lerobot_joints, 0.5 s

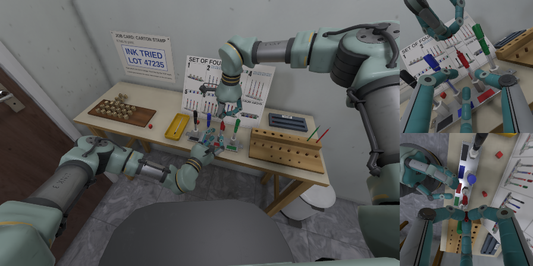R joints 106 21 -115 80 -97 89 -115, 572 -127 168, 0 0 -100, 79 -62 0, 7, tips 0 -11 132, 10 6 132, -9 6 132. L joints 65 15 -119 102 -21 -83 -128, 534 -90 83, 82 -57 0, -57 -82 0, 37, tips 0 26 146, 23 -13 147, -23 -13 146. Torso joints 362. Base. Camera 105 -4 594, 66 -3 -75, -5 -100 0
{"right_j1.pos": 106.4, "right_j2.pos": 21.5, "right_j3.pos": -115.3, "right_j4.pos": 80.1, "right_j5.pos": -97.2, "right_j6.pos": 88.6, "right_j7.pos": -115.3, "right_grip.pos": 5, "right_thumb_x.pos": 0.0, "right_thumb_y.pos": -11.2, "right_thumb_z.pos": 131.6, "right_index_x.pos": 10.5, "right_index_y.pos": 5.7, "right_index_z.pos": 131.8, "right_middle_x.pos": -9.1, "right_middle_y.pos": 5.7, "right_middle_z.pos": 131.9, "left_j1.pos": 65.4, "left_j2.pos": 15.0, "left_j3.pos": -119.2, "left_j4.pos": 102.2, "left_j5.pos": -21.4, "left_j6.pos": -82.7, "left_j7.pos": -128.0, "left_grip.pos": 26, "left_thumb_x.pos": 0.0, "left_thumb_y.pos": 26.4, "left_thumb_z.pos": 146.5, "left_index_x.pos": 22.9, "left_index_y.pos": -13.0, "left_index_z.pos": 146.6, "left_middle_x.pos": -23.0, "left_middle_y.pos": -13.3, "left_middle_z.pos": 146.3, "t1.pos": 361.7, "forward.pos": 0.0, "left.pos": 0.0, "turn_left.pos": 0.0}

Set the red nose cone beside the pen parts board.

{"right_j1.pos": 99.7, "right_j2.pos": 28.2, "right_j3.pos": -116.0, "right_j4.pos": 71.8, "right_j5.pos": -99.8, "right_j6.pos": 85.8, "right_j7.pos": -75.0, "right_grip.pos": 0, "right_thumb_x.pos": 0.0, "right_thumb_y.pos": -0.8, "right_thumb_z.pos": 124.9, "right_index_x.pos": -4.3, "right_index_y.pos": -0.6, "right_index_z.pos": 120.8, "right_middle_x.pos": 4.3, "right_middle_y.pos": -4.1, "right_middle_z.pos": 119.7, "left_j1.pos": 65.4, "left_j2.pos": 15.0, "left_j3.pos": -119.2, "left_j4.pos": 102.2, "left_j5.pos": -21.4, "left_j6.pos": -82.6, "left_j7.pos": -128.0, "left_grip.pos": 26, "left_thumb_x.pos": 0.0, "left_thumb_y.pos": 27.0, "left_thumb_z.pos": 146.3, "left_index_x.pos": 22.8, "left_index_y.pos": -13.0, "left_index_z.pos": 146.6, "left_middle_x.pos": -23.6, "left_middle_y.pos": -13.3, "left_middle_z.pos": 146.4, "t1.pos": 361.7, "forward.pos": -0.1, "left.pos": 0.1, "turn_left.pos": 0.0}
